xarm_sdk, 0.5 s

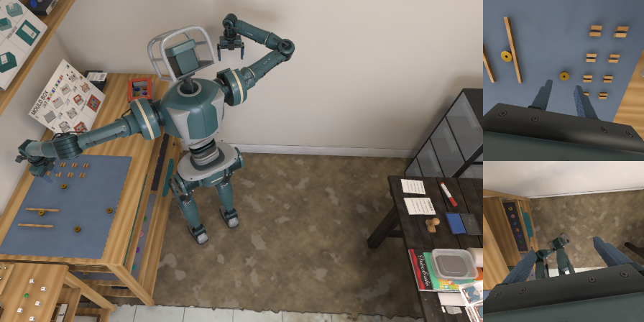R 331 -357 287, 1 1 -100, -39 -92 -1, 110. L 176 682 112, 0 -1 -100, 72 -69 0, 42. Base. Camera -1000 332 1402, 51 -29 -81, -49 -87 0
right.set_servo_cartesian([331.2, -356.9, 286.8, -179.4, -0.4, -22.9])
right.set_gripper_position(850)
left.set_servo_cartesian([175.5, 681.5, 111.6, 179.8, 0.5, 46.1])
left.set_gripper_position(327)
base.move(0.0, 0.0, 0.0)

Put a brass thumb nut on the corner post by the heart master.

left.set_servo_cartesian([83.7, 782.6, 95.5, 180.5, 0.3, 56.6])
